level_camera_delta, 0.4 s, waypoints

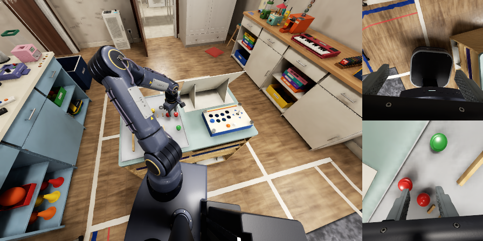R -55 658 499, 0 100 0, -61 0 -80, 42. L -466 378 -148, 0 100 0, 12 0 99, 110. Base. Head -83 57. Camera 754, 0 83 55, 100 0 0

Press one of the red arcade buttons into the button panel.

R346503523500504501500 L500500500 E501500
